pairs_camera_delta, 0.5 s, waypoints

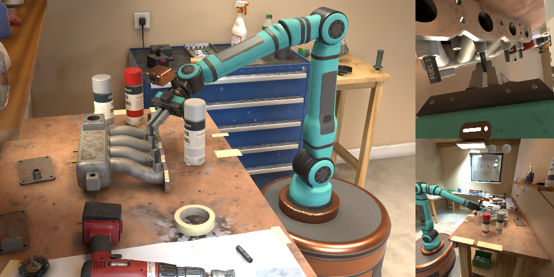R -173 -44 1511, -51 71 -48, 83 26 -50, 10. Base. Camera 1614, 2 -90 -44

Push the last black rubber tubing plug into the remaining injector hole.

position x=+0 y=+7 z=+3 rotation rx=-0.5 ry=+0.1 rz=+0.3 grip=-10 | base forward=+0 left=+0 turn_left=+0.0
